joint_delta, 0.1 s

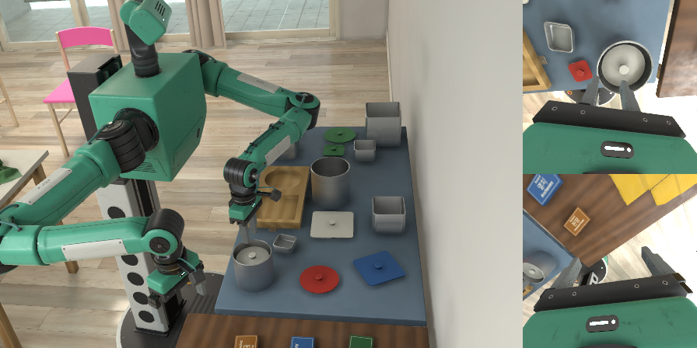R joints 100 105 -94 117 -89 96 -147, 357 -584 261, 0 1 -100, -35 -94 -1, 110. L joints 77 -8 -93 98 76 -90 97, 373 -187 144, 1 0 -100, -16 -99 0, 37. Torso joints 648. Base. Camera 839 -1334 1131, -28 79 -54, 96 28 -9

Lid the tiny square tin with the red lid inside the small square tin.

L505523494539503504421500 B500500500
